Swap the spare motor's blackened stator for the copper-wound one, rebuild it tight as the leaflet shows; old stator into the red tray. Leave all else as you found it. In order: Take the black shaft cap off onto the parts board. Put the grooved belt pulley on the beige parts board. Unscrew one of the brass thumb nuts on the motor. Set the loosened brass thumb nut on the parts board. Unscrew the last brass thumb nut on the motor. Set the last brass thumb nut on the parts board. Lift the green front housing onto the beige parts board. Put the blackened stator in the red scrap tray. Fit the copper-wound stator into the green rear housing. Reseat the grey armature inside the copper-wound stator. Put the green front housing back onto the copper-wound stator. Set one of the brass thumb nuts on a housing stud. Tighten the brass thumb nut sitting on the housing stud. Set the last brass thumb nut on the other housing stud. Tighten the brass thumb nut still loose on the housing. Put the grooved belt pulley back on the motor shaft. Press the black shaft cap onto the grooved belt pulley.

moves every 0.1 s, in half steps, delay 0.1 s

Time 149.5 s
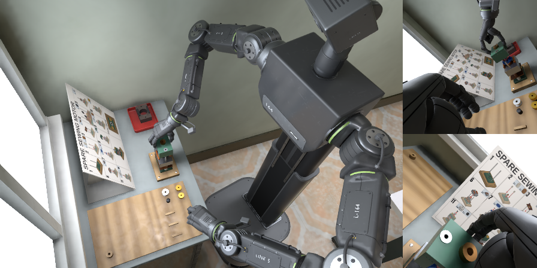C556 R483758407500600500407500464051t513509605i520572605m505572605r491535547l482535542e518693488 L516741328479596520569529434019t513477605i520445606m506445605r492466555l482467550e588658273

hold
hold
hold
R503510500
R503524500
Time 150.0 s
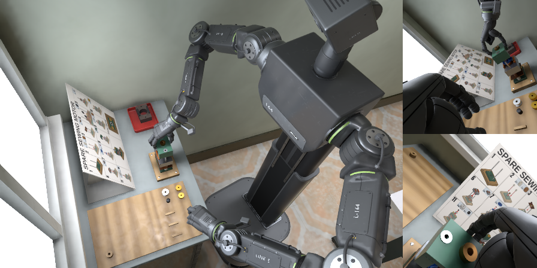C556 R483760408500600500407500464051t513509605i520572605m505572605r491535547l482535542e519694488 L516741328479596520569529434019t513477605i520445606m506445605r492466555l482467550e588658273

R503534500
R503534500
R501526501
R500516500
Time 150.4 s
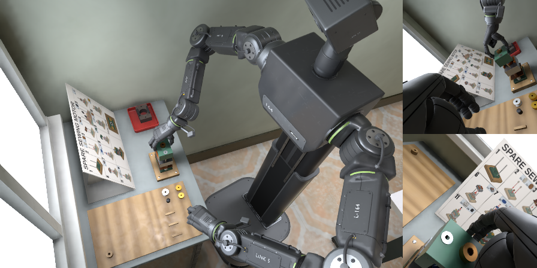C556 R483765407500600500407500464051t513509605i520572605m505572605r491535547l482535542e520696487 L516741328479596520569529434019t513477605i520445606m506445605r492466555l482467550e588658273

R500510500
R501506499
R501506499
R503504500
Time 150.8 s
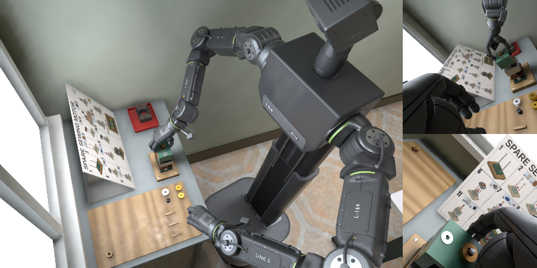C556 R482767407500600500407500464051t513509605i520572605m505572605r491535547l482535542e521698486 L516741328479596520569529434019t513477605i520445606m506445605r492466555l482467550e588658273

R501502501
hold
hold
hold
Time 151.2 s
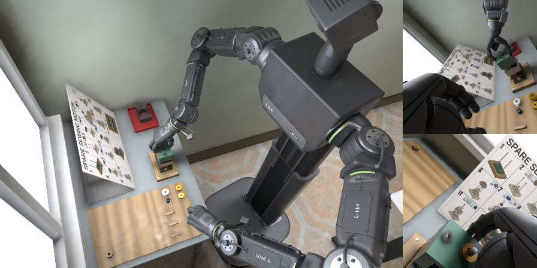C556 R482768407500600500407500464051t513508605i520572605m505572605r491535547l482535542e521698486 L516741328479596520569529434019t513477605i520445606m506445605r492466555l482467550e588658273

R504498501
R504498504
R504496504
R503494503
